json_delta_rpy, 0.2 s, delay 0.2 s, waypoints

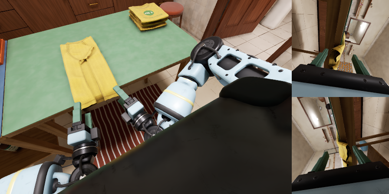R 467 -71 4, 98 20 -1, -1 0 -100, 76. L 469 67 3, 98 -21 0, 0 0 100, 76. Base. Head -30 58. Camera 199 -34 394, 46 -27 -85, -50 -87 0

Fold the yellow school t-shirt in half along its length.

{"right": {"position": {"x": 18.0, "y": 2.0, "z": 0.1}, "rotation": {"roll": 0.1, "pitch": 0.3, "yaw": -0.2}}, "left": {"position": {"x": 15.2, "y": -3.5, "z": 0.2}, "rotation": {"roll": 0.1, "pitch": 0.1, "yaw": -0.5}}, "base": {"forward": 0.3, "left": -0.2, "turn_left": 0.0}, "head": {"pan": 0.1, "tilt": 0.0}}
